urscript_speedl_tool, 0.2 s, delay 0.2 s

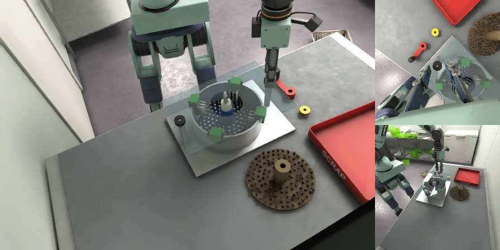R 138 576 577, 1 100 0, -15 0 -99, 44. Base. Camera 1578, -12 80 59, 99 14 0

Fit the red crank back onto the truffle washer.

speedl(in_tool([0.045, -0.023, -0.037, 0.00, 0.01, -1.35]), a=5)
rq_move(174)
set_base([0.000, 0.000, 0.00])
